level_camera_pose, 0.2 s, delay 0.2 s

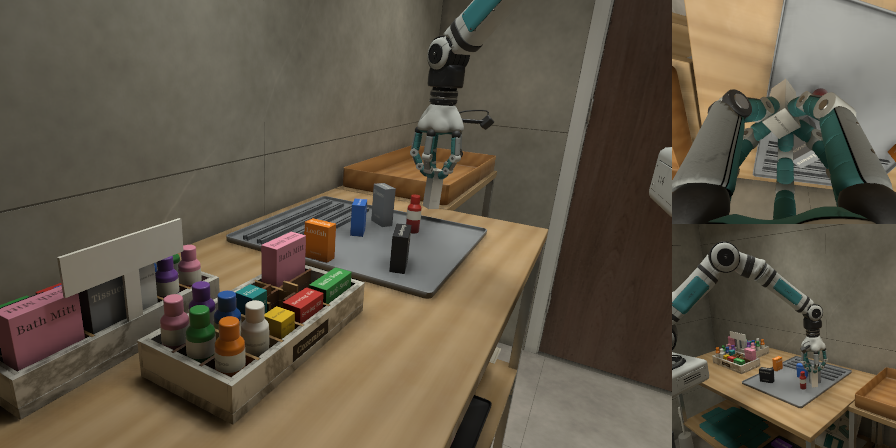R 237 222 1053, 0 100 0, -95 0 -33, 22, tips 0 -21 147, 18 -6 146, 8 16 145, -9 16 145, -20 -6 146. Base. Camera 354, 1 32 95, 100 -5 0
R559555513500600500405500467022t500500500i500500500m500500500r500500500l500500500 B500500500

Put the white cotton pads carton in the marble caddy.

R559552513500600500405500467007t500518491i478506486m498480490r502480490l523506486
